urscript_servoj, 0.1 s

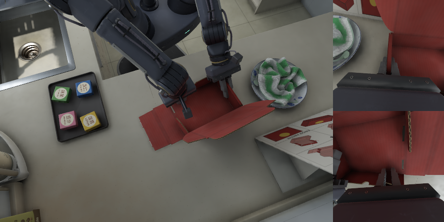R joints 23 27 26 102 -21 57 24, 448 -215 32, -2 23 -97, -20 -95 -23, 14. L joints -68 58 -45 105 -5 -1 35, 537 -61 26, 70 -15 -70, -20 -98 0, 9. Torso joints 394. Base. Camera 658 -453 748, -27 22 -94, 63 78 0
servoj([0.4072, 0.4684, 0.4470, 1.7752, -0.3742, 0.9906, 0.4189]) # right
rq_move(222) # right
servoj([-1.1905, 1.0092, -0.7871, 1.8345, -0.0938, -0.0229, 0.6114]) # left
rq_move(235) # left
set_torso([0.394])
set_base([0.000, 0.000, 0.0000])

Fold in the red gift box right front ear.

servoj([0.4078, 0.4683, 0.4485, 1.7723, -0.3721, 0.9941, 0.4164]) # right
servoj([-1.1880, 1.0322, -0.7884, 1.8387, -0.0894, -0.0524, 0.6154]) # left
rq_move(244) # left
set_base([0.000, 0.000, -0.0003])
